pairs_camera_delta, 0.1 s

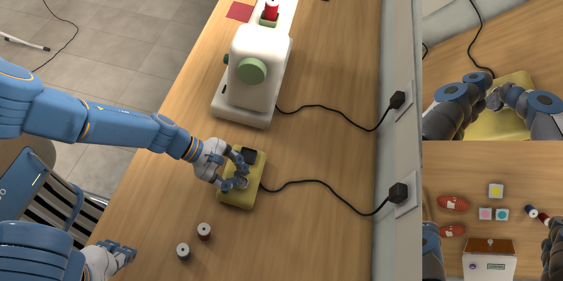R -167 230 442, -1 54 84, 32 -80 52, 115, tips 0 -72 116, 15 70 117, -15 70 117. L 63 80 741, 84 44 32, -40 90 -20, 10, tips 0 18 116, 15 -9 119, -15 -19 118. Camera 766, 1 -54 -84

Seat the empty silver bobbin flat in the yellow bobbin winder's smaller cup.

R: position x=+0 y=+0 z=+0 | L: position x=+9 y=+11 z=+6 grip=-2 thumb thumb_x=+0 thumb_y=+0 thumb_z=+0 index index_x=+0 index_y=+0 index_z=+0 middle middle_x=+0 middle_y=+3 middle_z=-1
